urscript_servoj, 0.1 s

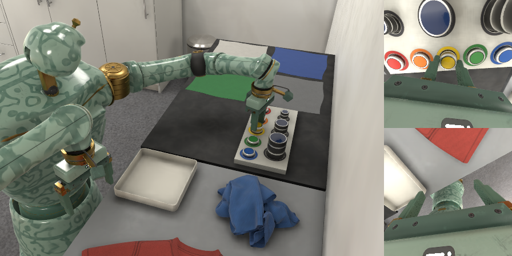R joints 141 35 -87 119 -100 117 -133, 451 -112 913, 0 0 -100, 0 -100 0, 110. L joints 108 67 -66 83 137 -138 67, 588 478 827, 0 0 -100, 0 -100 0, 37. Torso joints 83. Base. Camera 994 -426 1553, -48 63 -61, 80 60 0
servoj([2.4637, 0.6056, -1.5141, 2.0808, -1.7523, 2.0373, -2.3147]) # right
rq_move(0) # right
servoj([1.8805, 1.1642, -1.1560, 1.4406, 2.3894, -2.3999, 1.1638]) # left
rq_move(170) # left
set_torso([0.083])
set_base([0.000, 0.000, 0.0000])

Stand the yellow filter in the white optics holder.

servoj([1.8705, 1.1662, -1.1522, 1.4455, 2.3797, -2.3882, 1.1575]) # left
rq_move(176) # left
set_base([0.000, 0.000, -0.0001])
